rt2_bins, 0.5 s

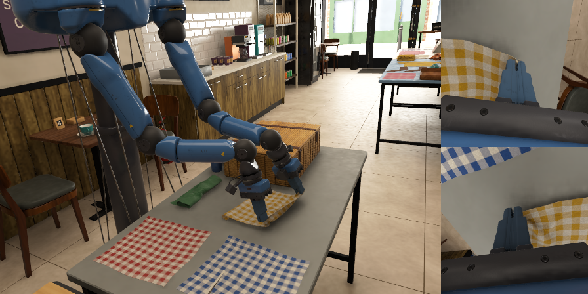R 604 -111 858, 26 -5 -96, -94 21 -26, 2. L 655 116 855, 41 19 -89, 91 -20 37, 2. Base. Camera 993 -974 1451, -49 80 -34, 87 49 -7

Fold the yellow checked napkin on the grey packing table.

0 156 121 109 129 134 129 255 152 123 111 117 116 126 241 128 128 128
